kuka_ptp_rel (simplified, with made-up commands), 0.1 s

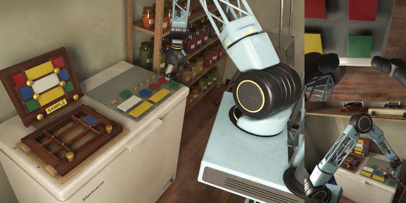R joints 36 48 -20 104 28 32 31, 466 -518 917, -1 -1 -100, -26 -96 1, 47, tips 0 -36 158, 30 122 159, 0 34 160, -30 125 157. Torso joints 621. Base. Camera 141 690 1649, 28 -76 -58, -93 -37 4

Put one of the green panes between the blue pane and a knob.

PTP_REL {A1 0.24, A2 0.13, A3 0.09, A4 -0.04, A5 0.07, A6 -0.11, A7 -0.24}
GRIP(47.6)
